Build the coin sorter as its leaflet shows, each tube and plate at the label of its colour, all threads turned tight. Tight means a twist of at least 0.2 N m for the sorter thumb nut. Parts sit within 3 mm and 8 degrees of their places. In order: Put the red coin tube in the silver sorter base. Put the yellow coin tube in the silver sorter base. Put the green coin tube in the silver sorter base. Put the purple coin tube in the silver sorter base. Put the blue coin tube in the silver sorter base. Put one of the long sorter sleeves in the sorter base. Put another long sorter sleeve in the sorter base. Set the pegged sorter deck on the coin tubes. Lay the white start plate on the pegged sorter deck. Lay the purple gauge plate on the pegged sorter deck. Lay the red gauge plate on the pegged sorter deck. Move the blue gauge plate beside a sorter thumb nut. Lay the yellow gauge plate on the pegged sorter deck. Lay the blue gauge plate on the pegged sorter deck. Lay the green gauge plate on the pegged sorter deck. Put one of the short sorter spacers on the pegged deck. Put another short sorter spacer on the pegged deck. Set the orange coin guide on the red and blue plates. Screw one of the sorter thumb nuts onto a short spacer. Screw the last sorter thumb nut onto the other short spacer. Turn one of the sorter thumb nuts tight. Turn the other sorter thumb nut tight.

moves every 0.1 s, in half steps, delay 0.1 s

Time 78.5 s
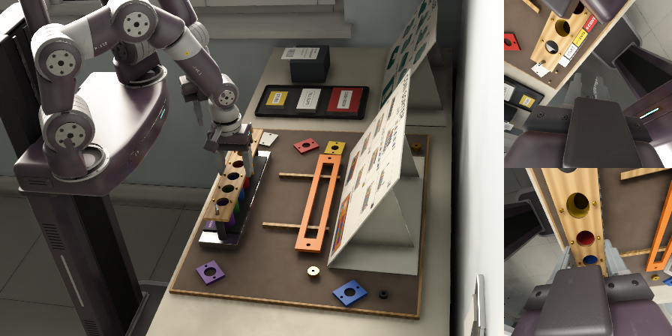C537 R461740566501600499597499475058e424625553 L445720597500600500404500474026e418602617

R497498498500500500508 L500500500
R497484498 L506504509500498500500
R496470492 L515512525500494500500
R489464466500506500500 L529524547501484498500
R482468439500514500500 L543534564501472498540
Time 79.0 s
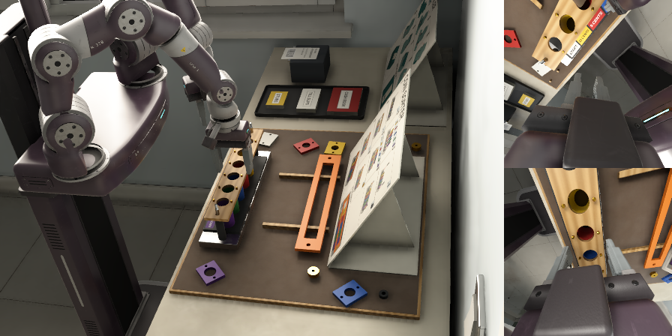C537 R461736565501600500597499475066e422623553 L447722600500600500404499471026e420602617

R476476415500526500500 L551540577501462498540
R472482400499536502508 L555542582501456498536
R469486394499542502500 L556542585501454498500
R467486392497544501500 L558544581503454499500
R467486392497544501500 L560554568503454499500
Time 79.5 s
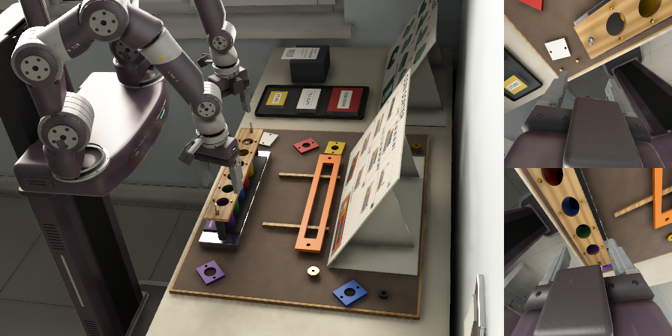C537 R454731540501600500585499448074e415616540 L461733621499600499421499438074e437609623

R469490394499544502500e484488453 L562566550504456498500
R469502394499544502500e501492450 L563574524502460497500e545538512
R470520396497542501500e505496472 L557574503502466497500e570570500
R473548409497538501500e520528446 L541558494501478498500
R476570425497534501500e540546442 L523538494501490498500
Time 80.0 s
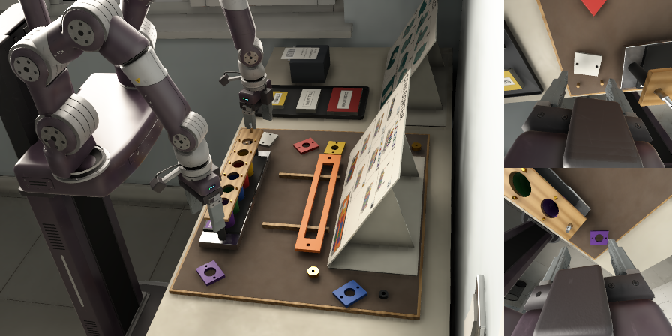C537 R446732513501600500559499419074e412614527 L477751629499600500448499415074e456626629

R483588451497522501500e547560450 L509518497e511516498
R489590473 L501504498
R494572488498502499500
R496546495
R497522501
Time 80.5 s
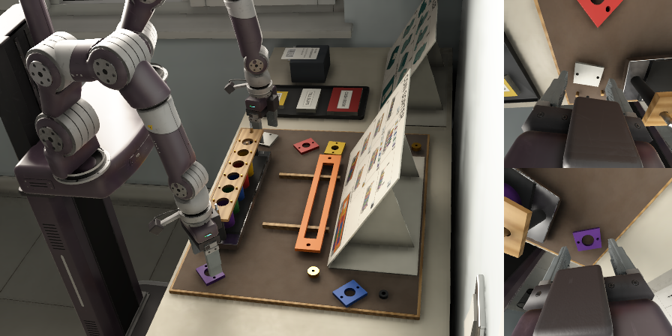C537 R444753503501600500548500412074e422629515 L479755628500600500450500414074e460630628

hold
hold
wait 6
L498498499
hold
hold
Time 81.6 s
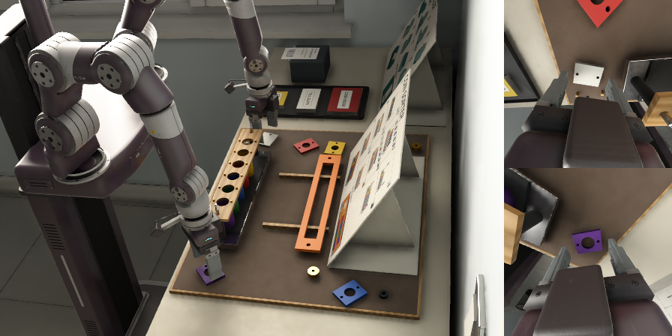C537 R443754503501600499548499412074e424631514 L479755628500600500450500414074e461630628

hold
L497512501
L497524501
L499528502
L500524500
hold
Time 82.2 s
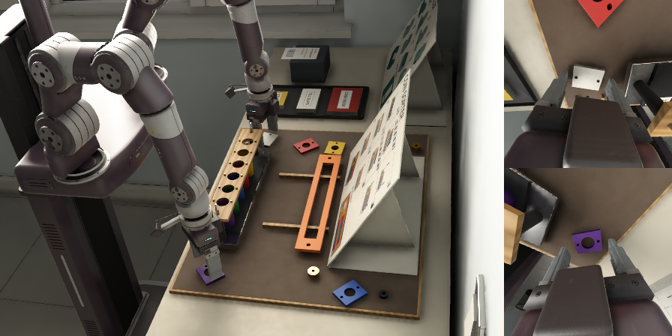C537 R444754503501600499548499412074e424631514 L479759628500600500450500414074e463634628

L497502501500500500475
hold
hold
hold
L500496500
L500484500
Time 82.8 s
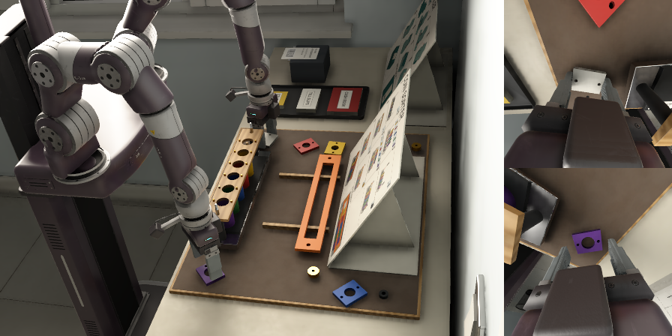C537 R443754503501600499548499412074e424631514 L479761628500600500450500414055e464636628

L498464499500500500490
L492434497500502500500
L486412493500510500500
L474406482500536500500
L462412471500562500500
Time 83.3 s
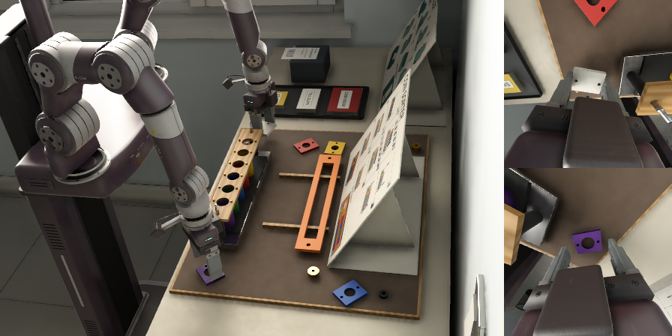C537 R444754503501600499548499412074e424631514 L478748627501600500447500415055e456625628

R498500499 L450424460501576503500
L445434452501580503500
L454442439499582502500
L470450428499582502500
L489462417499580502500
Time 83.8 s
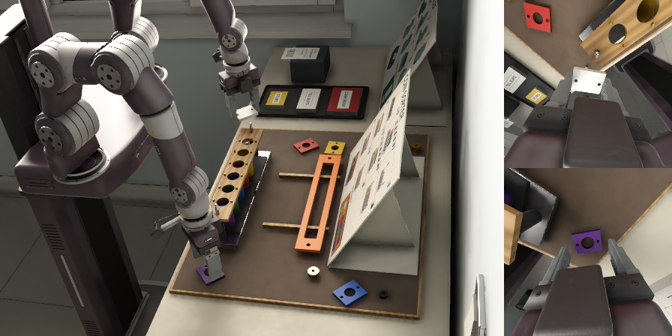C537 R443755503501600499548499412074e424631514 L467729616501600501406501465055e437609622

L506480414498576503500
L511512428498560503500
L512540447497538501500
L505548472498518499500
L500540490498506499500
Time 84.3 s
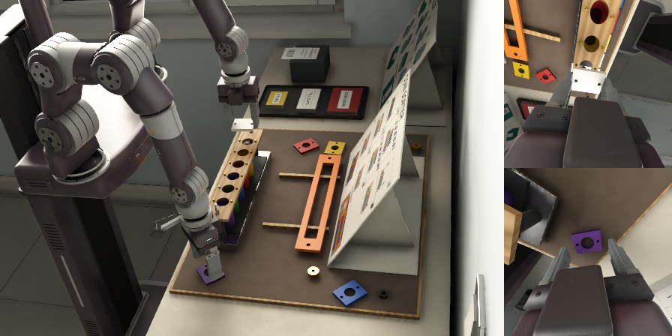C537 R444755503501600499548499412074e424631514 L468729596500600501403500524055e439612610

L498522499498502499500
hold
hold
hold
hold
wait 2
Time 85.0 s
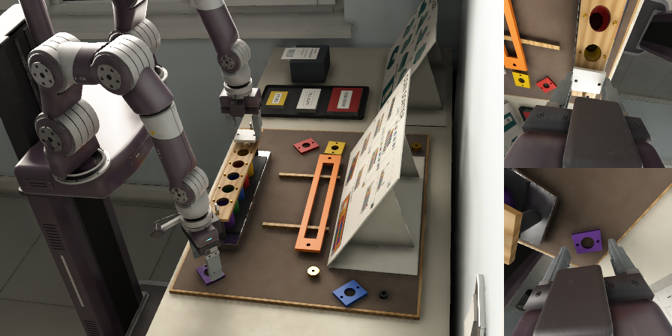C537 R443755503501600499548499412074e424631514 L468733595500600500403500525055e441614609

R499512502 L498504503
R499524502 L499508504
R499530502 L499512504
R499524502 L499512502
R497514501 L497512501
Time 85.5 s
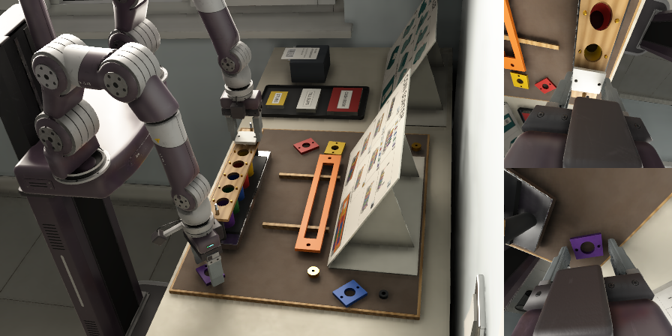C537 R444760503501600500548499412074e426635513 L468735596500600500403500525055e442615609

L497508501
hold
R499498502 L499500502
R499498502500500500475
hold
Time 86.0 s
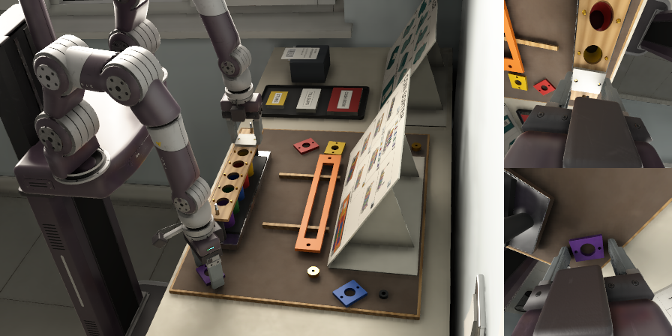C537 R444761503501600499548499412073e427637512 L468737596500600500403500525055e443616608

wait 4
R499498502500500500490
hold
R501498503
hold
hold
hold
L497498501500500500510
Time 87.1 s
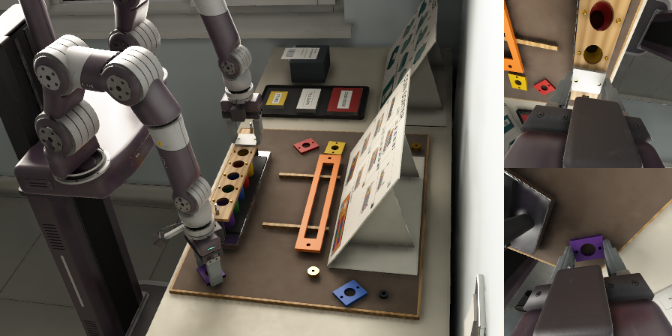C537 R444761503501600500548499412056e427637513 L468737596500600500403500525055e443616608

R499496502 L497496501500500500508
R499484502 L499482502
R499466502 L504468501
R497440505 L523458502500496500500
R494418513500496500500 L545458502500490500500
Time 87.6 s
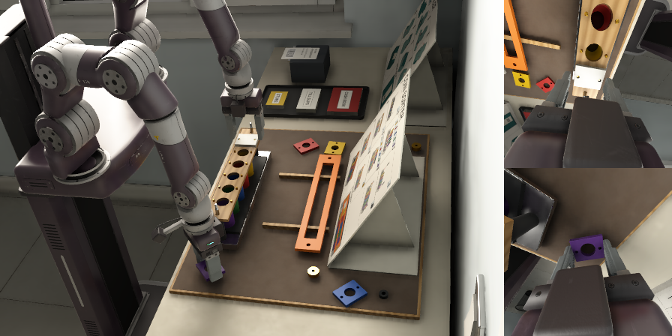C537 R444754504501600499548499412056e424631514 L470731596500600500403500524063e441613610

R491408528500480500500 L575480501500476500500
R485410546501462503500 L594512504500464500511
R483418564501452503500 L598536519500456500500
R485426575502446501500e452444555 L591548536499452497500
R499436582502444501500e473450547 L575558554499452497500e542528510
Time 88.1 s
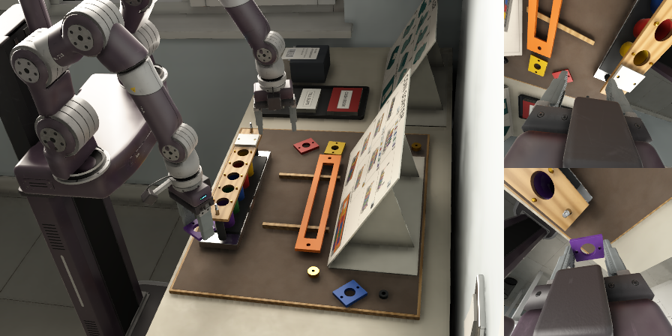C537 R441734514501600498571498429056e412616525 L491733598499600500400499496074e451618611

R520446584502444501500e492462543 L559564565499452497500e529530518
R542464580502446501500e500486522 L551570567501456498500e557564534
R557484569502452501500 L546568561500464500500
R552516551502464501500 L528558541501480498500
R535542534503478499500 L509542518501492498500
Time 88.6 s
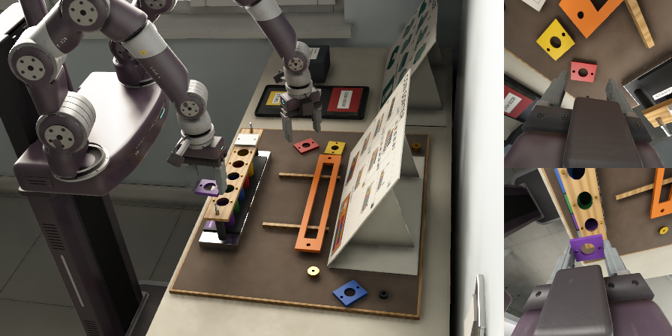C537 R450724534501600498595499469056e410609536 L506750614499600500408499460074e467634619

R516546516 L499522504
R504536505
R497520501
hold
hold
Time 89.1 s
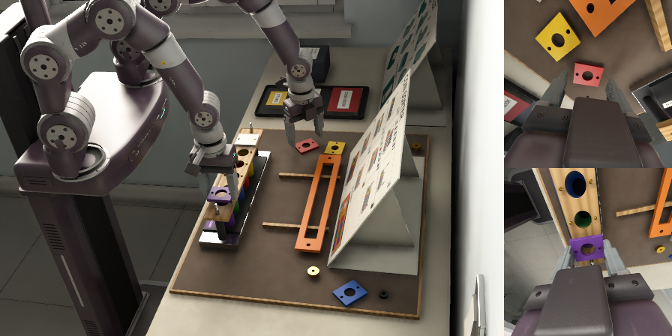C537 R454733537501600500597499475056e419615538 L506755615500600500409500459074e469639620

hold
hold
hold
hold
R498500499
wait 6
R497502498 L497510501
R497508498 L497524501501500498500
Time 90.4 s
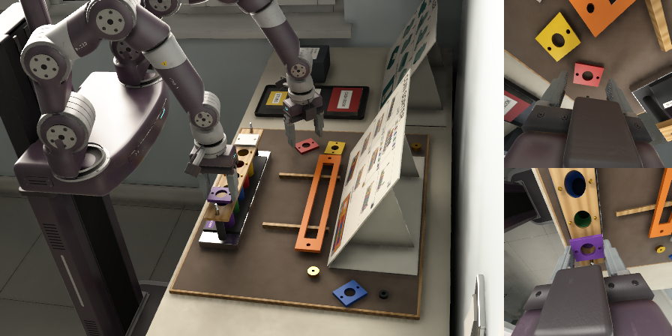C537 R454733537501600500597499475056e419615538 L506755615500600500409500459074e469639620

R497512498 L499528502
R498514499 L500524500
R498512499 L497514501
R497508501
R497504501
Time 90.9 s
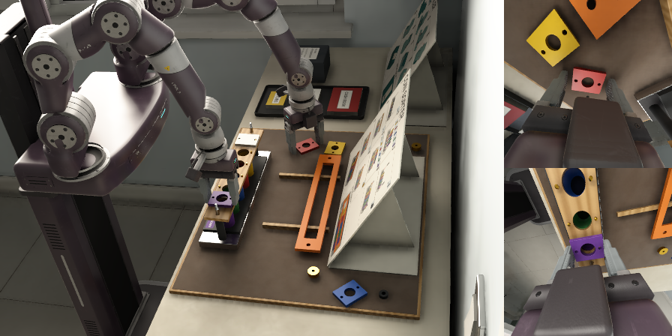C537 R454737537501600500597499475056e421617537 L506761615500600501409500459074e471643620

hold
hold
L498498499498500499474
hold
L498498499500500500500
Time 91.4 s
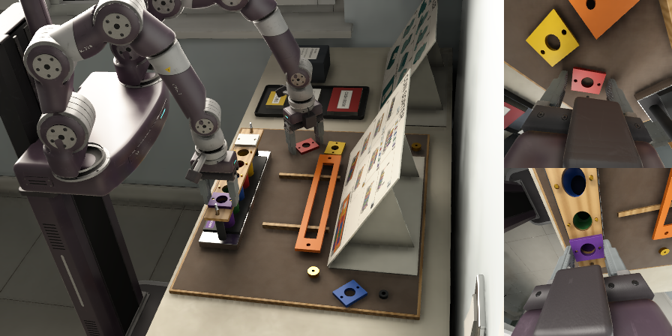C537 R453737537501600500597499475056e422618537 L506761615501600500409501459074e471643620

hold
hold
L499498502
hold
hold
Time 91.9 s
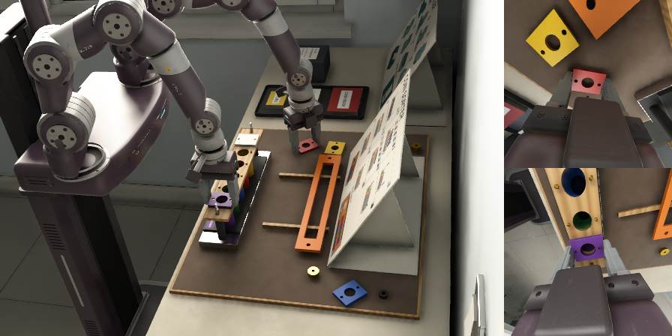C537 R453737537501600500597499475056e422618537 L506761615500600500409500459056e471643620

L498498499500500500490
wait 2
R498498499500500500510
R498496499500500500508 L497496501
R498486499 L497484498
R502474497 L494472491
R522470486 L483458471500506500500
R544476475 L473448447500514500500
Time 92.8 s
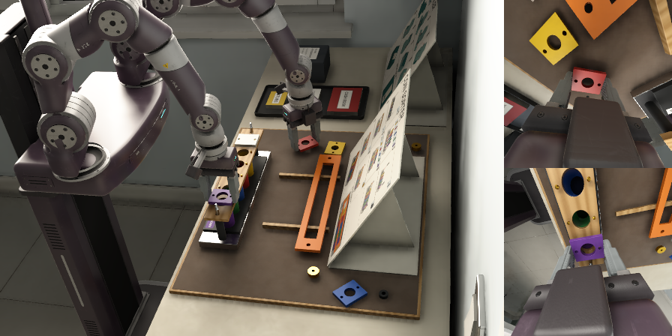C537 R454734536501600500597499475060e420616537 L505757614501600500409501459055e470641619

R567490463 L465442432500522500500
R582502455 L462440425499530502500
R590506450 L459442423499532502500
R591506449 L452442425501532503500
R586506445499504497500 L442446429499532502500
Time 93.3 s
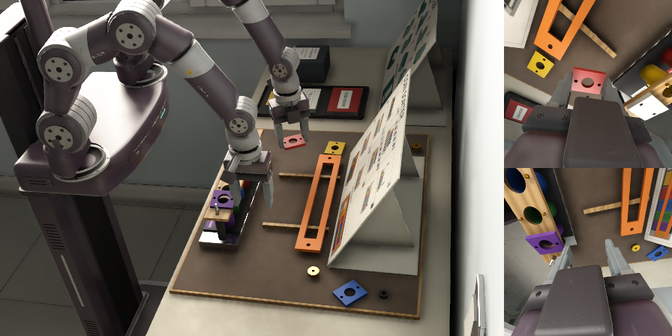C537 R475733525500600500597500475064e429621532 L496742595501600500402501481055e460628610

R584508442502510494500 L433450435499534502500
R582512438505522489500 L422458441499534502500
R578514433509536484500 L414464448499532502500
R574514427511544484500 L411472453499532502500
R572514424514546483500 L409478459501530503500
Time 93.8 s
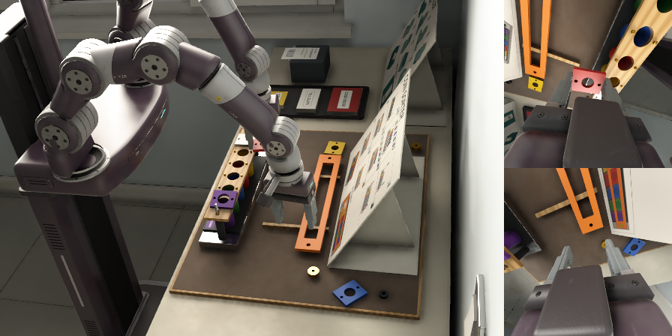C537 R497736508507600505590495456064e440633522 L477731579502600500401502511055e445617602

R567516420516548484500 L422490468501522503500
R564518418516548484500 L441506476499512502500
R561520418519546484500 L464520485
R558526423519544486500 L485526494499502502500
R546544437515534489500 L496516499
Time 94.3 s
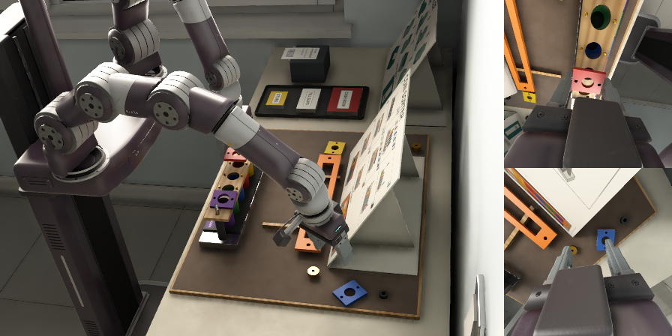C537 R514740487523596514563496423064e446649507 L462732572501600500403501525055e436614597

R531558458510522492500
R515552479
R505536493499504497500
R500518500
hold
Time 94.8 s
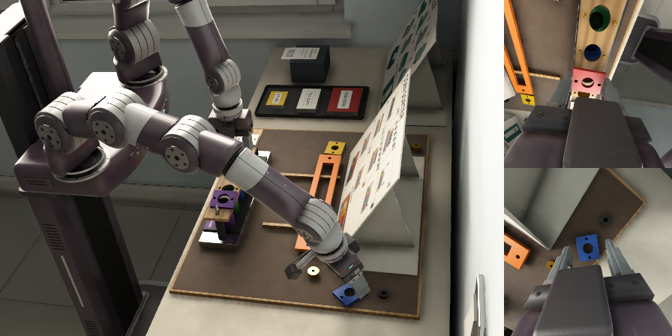C537 R520752479529594517552499415064e448668500 L462733572500600500403500525055e437615596

R498500503
hold
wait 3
R498496503 L499500504
hold
hold
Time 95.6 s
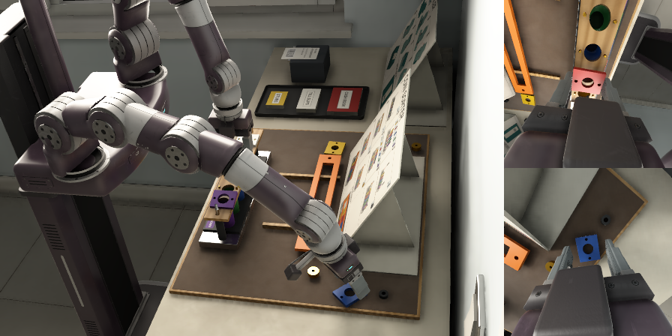C537 R520753479529594516552499415064e448669500 L462733572500600500403500525055e437616596

hold
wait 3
R497510505 L498502503
R497524505500502500500 L499506504
R497528505 L499510504
R496524502 L499512502
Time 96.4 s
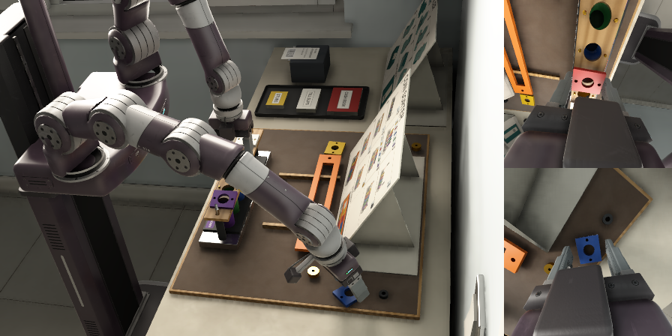C537 R520756479529594516551499414064e448671500 L462734573500600500403500525055e437616596

R496514502 L499512502
L499510502
hold
hold
hold
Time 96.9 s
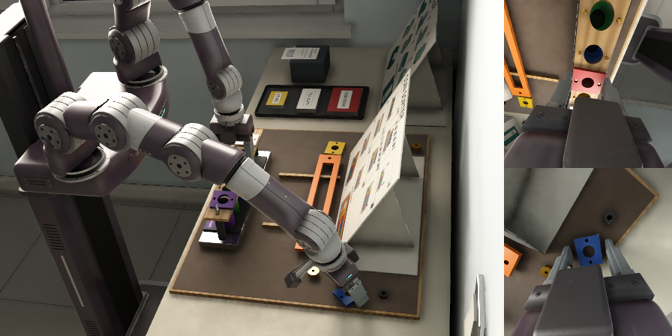C537 R519759479530594516551499414064e448673500 L462737572500600500403500525055e439618595

R499498502500500500476
hold
hold
hold
hold
R498498503500500500490
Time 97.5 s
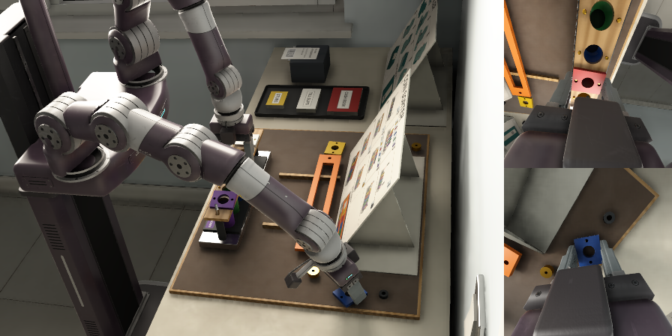C537 R520759479530594516551499414046e448674500 L462737572500600500403500525055e439618595

hold
hold
L498498503500500500510
R498494503 L498496503500500500507
R498482503 L501486503
R494468505500502500500 L505476503
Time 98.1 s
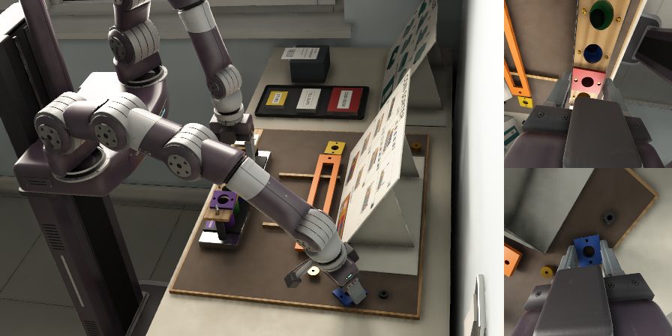C537 R519759479529594517551499414046e448673500 L462737573500600500403500525062e439618595

R474462516500512500500 L524472507
R451464529500526500500 L547478513
R427476542500546500500 L572492518
R413488549500562500500 L590506521500500500504
R406494552502570501500 L598514527
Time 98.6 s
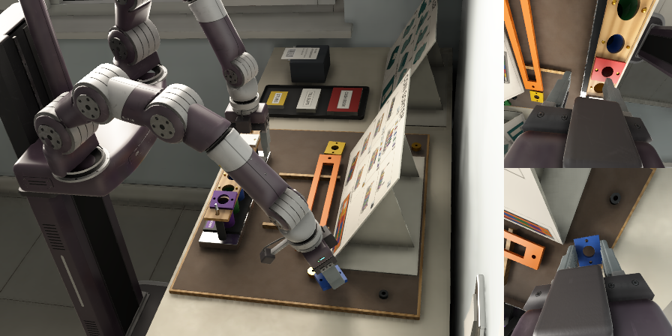C537 R508752486534594508528499404046e444653504 L474732575500600500403500525062e442617599

R406498552501570503500 L597514528499496497500
R415508546501558503500 L591516534499478497500
R430516534502544501500 L581518537501456498500
R456526521500524500500 L571520537501440498500
R480530511 L563520539499430497500
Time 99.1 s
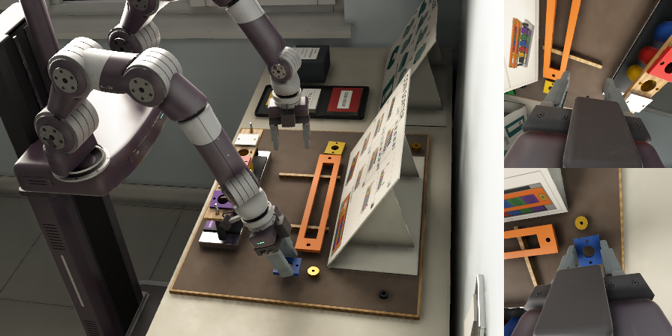C537 R488754497534594491477500403046e435640515 L498737584499600500400499504066e457626603

R495520504 L558522543499426497500
R497506501 L553524546501426498500
R497498501500502500500 L549524549501426498500
L546524549501426498500
L545524551501426498500
